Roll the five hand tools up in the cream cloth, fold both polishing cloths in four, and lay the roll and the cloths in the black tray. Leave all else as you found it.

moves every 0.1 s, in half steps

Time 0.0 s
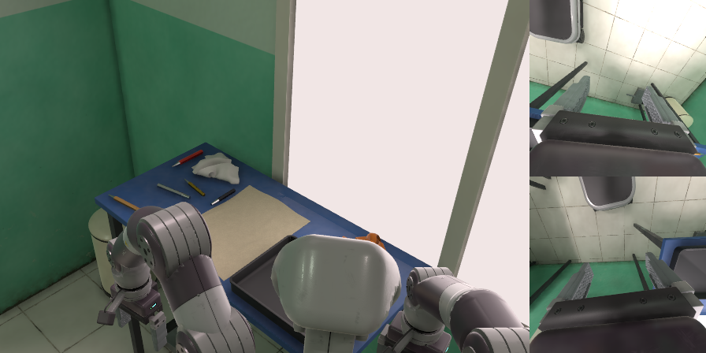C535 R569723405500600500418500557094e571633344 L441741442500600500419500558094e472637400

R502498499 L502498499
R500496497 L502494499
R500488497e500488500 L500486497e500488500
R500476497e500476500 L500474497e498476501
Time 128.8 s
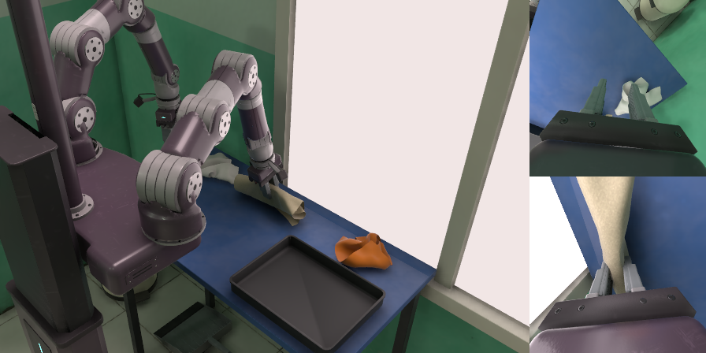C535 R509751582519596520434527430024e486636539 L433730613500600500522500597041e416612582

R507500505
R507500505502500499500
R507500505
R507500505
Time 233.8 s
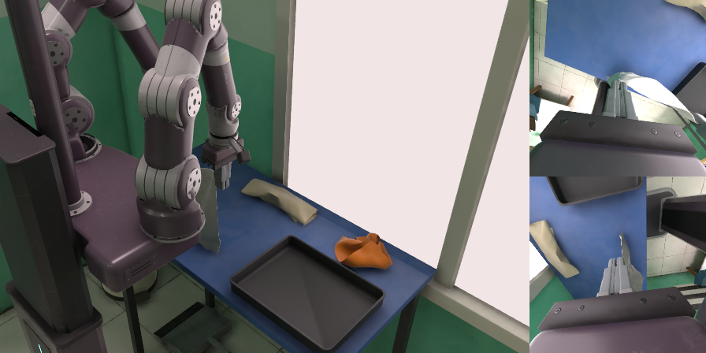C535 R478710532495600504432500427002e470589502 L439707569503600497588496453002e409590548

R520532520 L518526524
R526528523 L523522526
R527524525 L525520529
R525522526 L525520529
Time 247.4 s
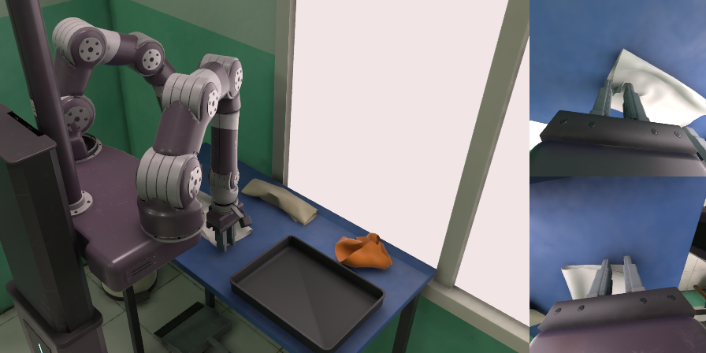C535 R478762535500600500437500422024e478636534 L447761582502600498588497453024e428638568

hold
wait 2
R505496496 L498490497
R509490493500500500503 L495478497500498500503
R517482489 L492464499
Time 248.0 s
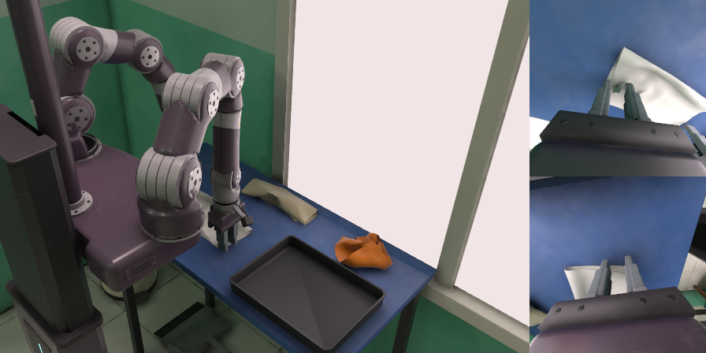C535 R479762535500600500437500422027e479635533 L447759582502600498588497453027e427636568

R523474490 L490454500500494500500
R528470496 L491460502501484502500
R530468499 L492472503501472502503
R531468504 L494478505501466502500
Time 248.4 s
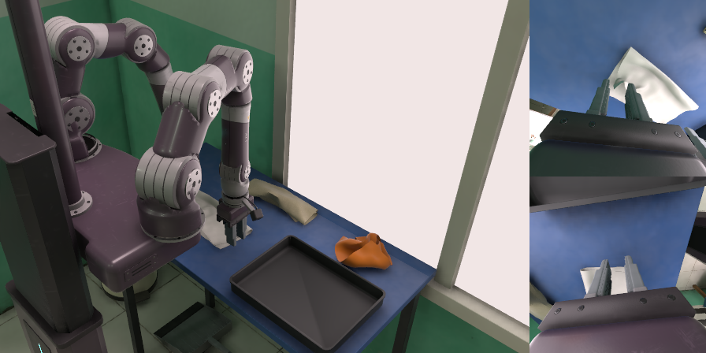C535 R485755534500600500437500422027e484629530 L445751583502600499593497464030e424628566

R529468505500500500504 L492478506500466503500
R529468505 L492476506500466503500
R532468505500502500500 L493476508501466502504
R532470503 L493476508501466502500
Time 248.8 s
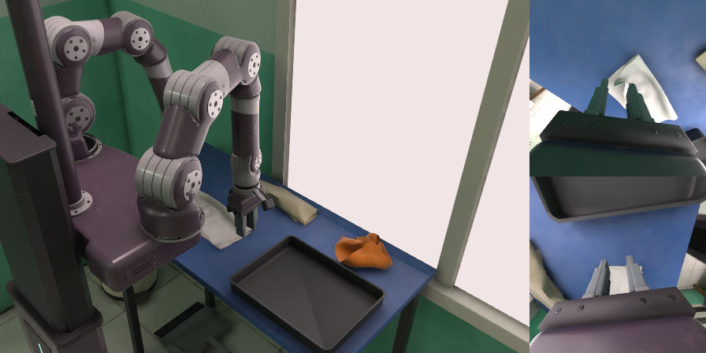C535 R493748535500600500436500423031e487623526 L443745585501600500600499493034e423624566

R534470501 L493478508501466502500
R534470501500502500500 L494480505501466502500
R534472501500502500503 L494482505500466503500
R534472501500502500500 L494484505498466501500
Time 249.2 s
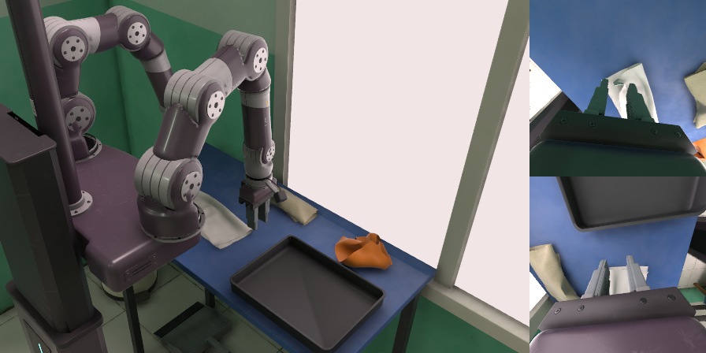C535 R500742536500600500436500423032e491618521 L442742587500600500599500516034e421621566

R534472501499502498500 L495488504500466500503
R536472500499502498500 L497490502500466500500
R536472497 L497490502500466500500
R534476491500502500500 L497490502500466500500
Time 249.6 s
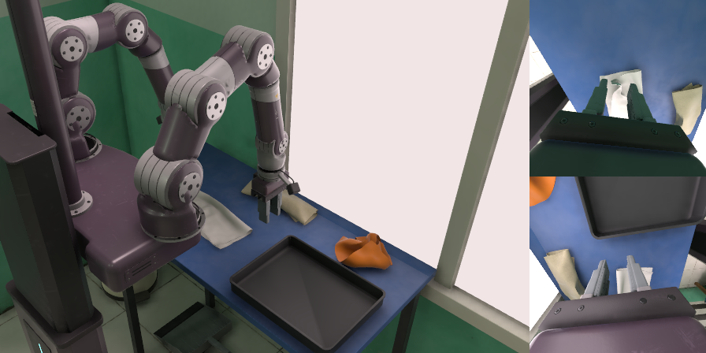C535 R508737536500600500435500424034e494614517 L442739588500600500591500541037e420619566

R535480486 L497492502500466500500
R535482480500502500500 L497494502500466500500
R536484477500504500500 L497496502500466500500
R534486476 L496496501500466500500
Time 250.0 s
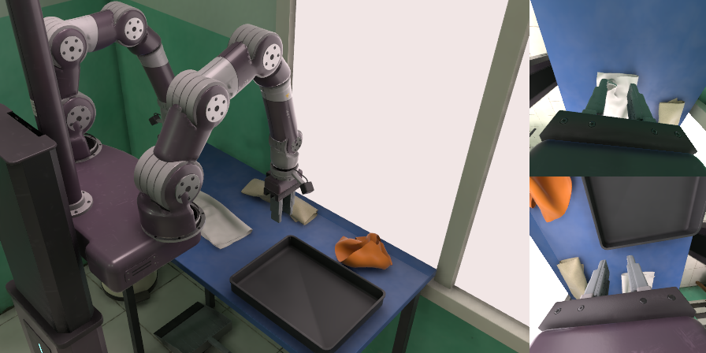C535 R516732532499600500433500426034e498612512 L441738589500600500575500566037e420619566

R533488474499502498503 L496494501500468500500
R533488474 L496494501500468500500
R530488477499502498500 L496496501500470500500
R521492481 L497496500500478500500
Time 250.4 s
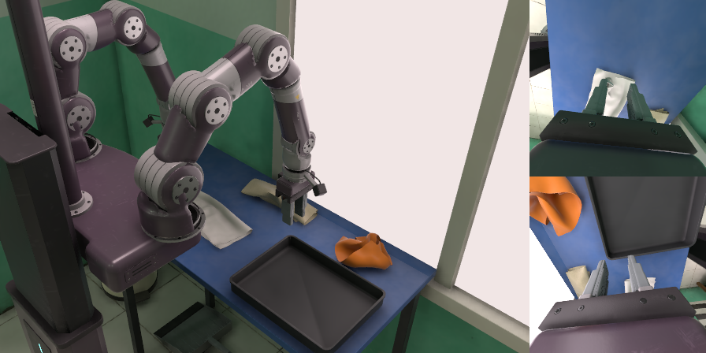C535 R523730527500600500432500427037e501610508 L440737589500600500558500581037e419618566

R513494487 L498496501500486500500
hold
R500498497 L497500500500498500500
hold
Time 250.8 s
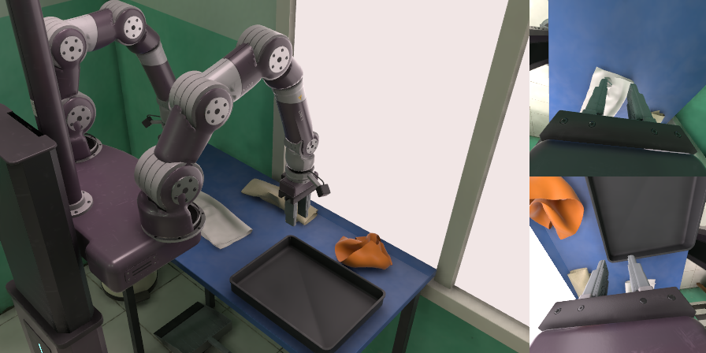C535 R525730526500600499432500427037e502610506 L440737589500600500554500584037e419618566

L499498498
L500498497500500500497
L502502496500496500500
L505506496500490500495
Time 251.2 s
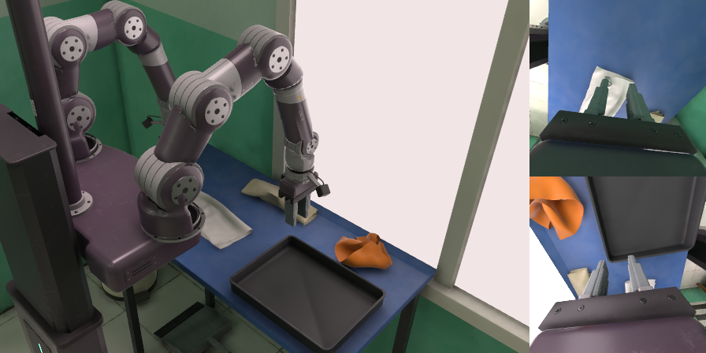C535 R525730526500600499432500427037e502610506 L441738589500600500553500585034e419618566

L510512497500480500500
L516516495500472500494
L521520494502468499500
L521520494502468499494
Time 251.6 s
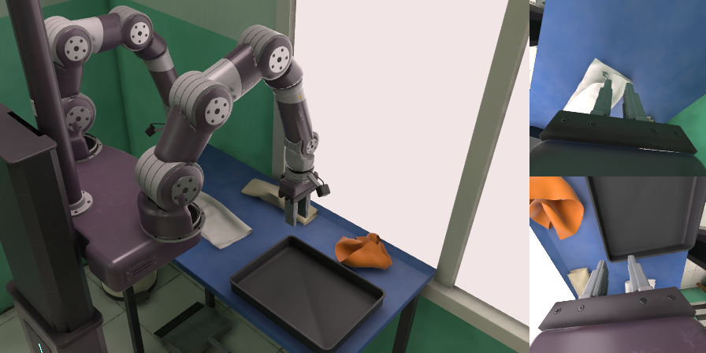C535 R525730526500600499432500427037e502610506 L445742588500600500533500594017e423621567

Re501500502 L521520494500468500500e514524499
L519522492499466498494
L519522492500466497500
L521520494502466499496
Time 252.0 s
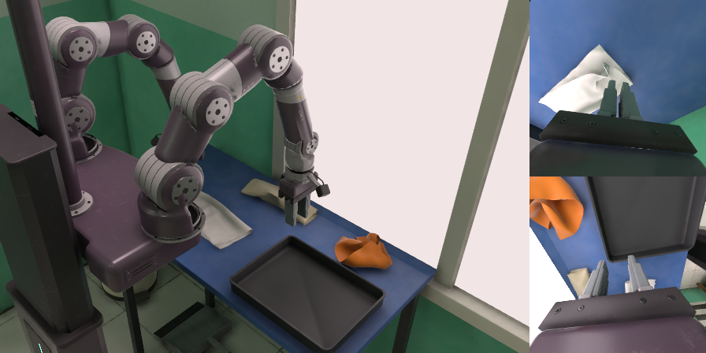C535 R525730526500600499432500427037e502610507 L449747587500600500508500600004e426626567

L521520494500466500500
L519524492499466498500
L517534492500468497500
L514542492502468499500
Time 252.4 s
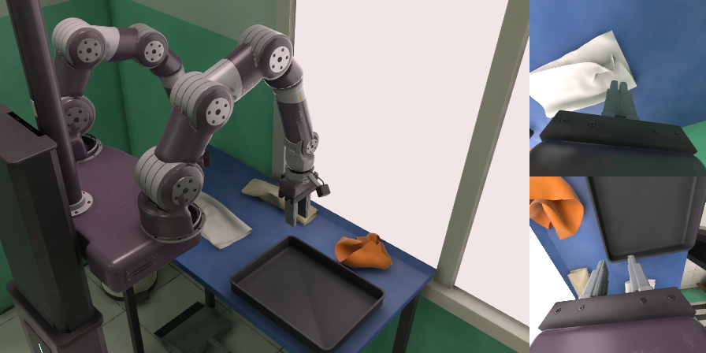C535 R525730526500600499432500427037e502610507 L454754585500600500482500598004e430632567

L510544490500470500500
L504542492499476498505
L497530492500486497505
L489516493
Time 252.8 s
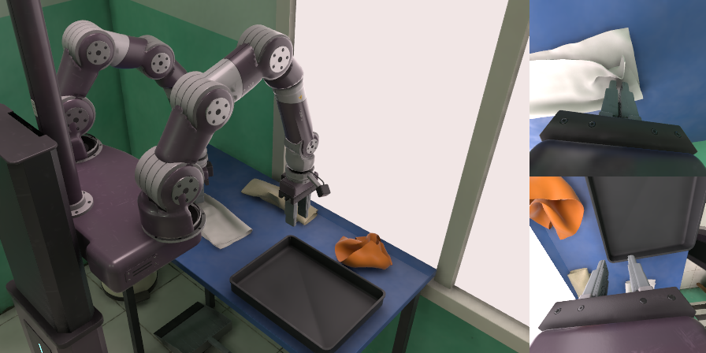C535 R525730526500600499432500427037e502610507 L454762584500600500468500595008e434640568

L492506496500500500500
L496500498
L499498498500500500495
hold
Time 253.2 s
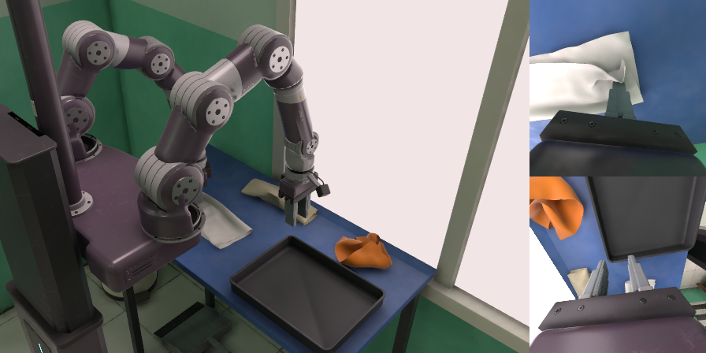C535 R525730526500600499432500427037e502610507 L454763584500600500468500595000e434640568

L499498498500500500506
hold
hold
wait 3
L498500501
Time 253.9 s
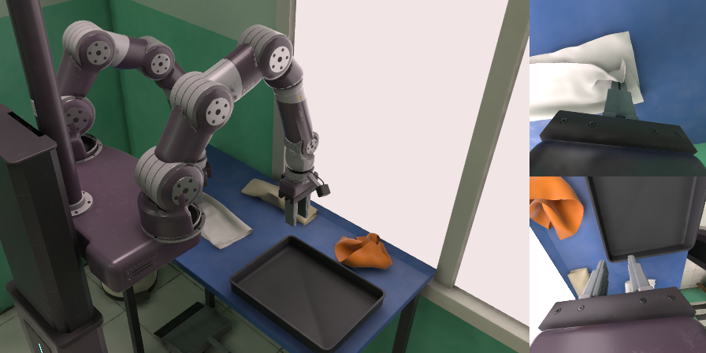C535 R525730526500600499432500427037e502610507 L454763584500600500468500595002e434640568

hold
hold
hold
L496498498
L492498496
